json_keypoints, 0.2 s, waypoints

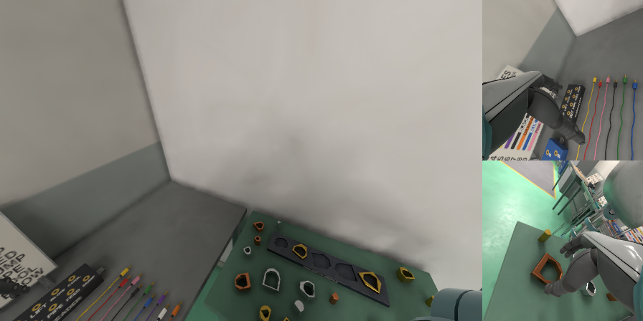R -45 -524 48, 0 -1 -100, -16 99 -1, 74, tips 15 3 124, 24 91 126, 6 91 125. L 408 341 257, 0 0 -100, -100 0 0, 96, tips 15 12 123, 21 -106 124, 4 -106 125. Base. Head -25 30. Camera 108 -38 691, 79 -37 -50, -42 -91 0
{"right": {"points": [-45.1, -523.7, 168.3, -37.1, -570.5, 48.6, -52.2, -478.2, 48.0], "thumb": [14.9, 2.7, 124.5], "index": [23.8, 91.5, 125.6], "middle": [6.1, 91.0, 125.5]}, "left": {"points": [408.5, 341.2, 376.9, 350.5, 341.2, 256.9, 466.5, 341.2, 256.9], "thumb": [15.2, 12.0, 123.1], "index": [21.2, -105.7, 124.2], "middle": [4.1, -106.2, 125.3]}, "base": [0.0, 0.0, 0.000], "head": [-0.435, 0.523]}

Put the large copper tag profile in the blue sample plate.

{"right": {"points": [-53.0, -525.0, 150.9, -45.8, -567.3, 31.2, -59.4, -484.0, 30.7], "thumb": [14.9, 7.7, 124.5], "index": [23.7, 87.3, 125.6], "middle": [6.1, 86.0, 125.5]}, "left": {"points": [408.8, 340.7, 377.4, 350.8, 340.8, 257.4, 466.8, 340.7, 257.4]}, "base": [0.2, 0.1, 0.001], "head": [-0.433, 0.525]}
